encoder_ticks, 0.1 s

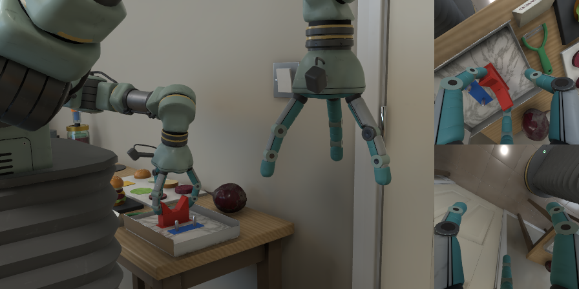R joints -25 131 20 118 -82 76 106, 397 -348 251, 0 0 -100, 0 100 0, 142, tips 0 -82 147, 71 41 147, -71 41 147. L joints 80 31 -91 107 -147 124 122, 463 176 70, 0 24 -97, 1 97 24, 75, tips 0 44 147, 41 -22 147, -41 -22 147. Torso joints 358. Base. Camera -84 -739 386, 60 78 -17, 79 -61 -3
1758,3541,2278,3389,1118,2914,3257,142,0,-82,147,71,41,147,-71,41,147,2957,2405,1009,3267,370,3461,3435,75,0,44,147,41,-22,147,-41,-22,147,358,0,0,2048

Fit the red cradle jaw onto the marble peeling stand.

1758,3541,2277,3389,1118,2914,3257,142,0,-82,147,71,41,147,-71,41,147,2954,2405,1009,3266,368,3459,3437,60,0,44,147,3,-16,136,-3,-16,136,358,0,0,2048
